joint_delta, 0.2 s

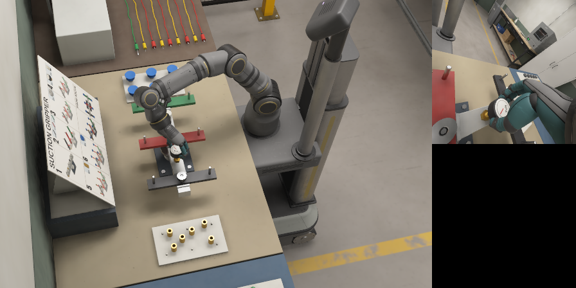R joints 6 27 32 68 23 96 -100, 420 202 970, -1 0 -100, -59 81 1, 35, tips 12 15 104, 21 61 105, 5 63 105. Torso joints 391. Base. Camera 602 1211 2491, -17 -54 -82, -97 23 5

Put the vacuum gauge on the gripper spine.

R502500500505500496496485t502517496i499492499m500491497 B500500500
